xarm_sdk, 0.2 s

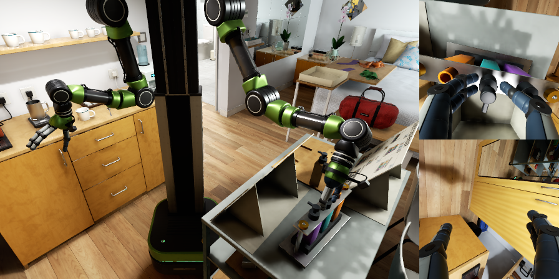R 302 -481 198, 45 -45 -77, 74 -29 61, 126, tips 0 -75 146, 12 74 147, -12 74 147. L 571 535 158, 0 0 -100, 72 -70 0, 36, tips 0 27 145, 12 -26 146, -12 -26 147. Base. Camera 1130 156 744, -85 1 -53, 1 100 0
right.set_servo_cartesian([301.9, -481.2, 197.9, 141.7, 11.6, 59.3])
right.set_gripper_position(850)
right.move_thumb(0.0, -74.9, 145.6)
right.move_index(11.5, 73.7, 146.7)
right.move_middle(-11.5, 73.7, 146.7)
left.set_servo_cartesian([571.2, 535.3, 158.0, 179.8, 0.0, 45.9])
left.set_gripper_position(245)
left.move_thumb(0.0, 27.1, 145.2)
left.move_index(11.5, -26.3, 146.1)
left.move_middle(-11.5, -26.3, 146.6)
base.move(0.0, 0.0, 0.0)

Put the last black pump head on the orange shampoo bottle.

right.set_servo_cartesian([301.8, -481.1, 198.1, 141.7, 11.5, 59.3])
right.move_index(11.5, 73.6, 146.8)
right.move_middle(-11.5, 73.6, 146.8)
left.set_servo_cartesian([569.7, 536.1, 191.0, 179.8, 0.0, 46.4])
left.set_gripper_position(321)
left.move_thumb(0.0, 36.0, 145.2)
left.move_index(11.5, -34.8, 146.1)
left.move_middle(-11.5, -34.8, 146.6)
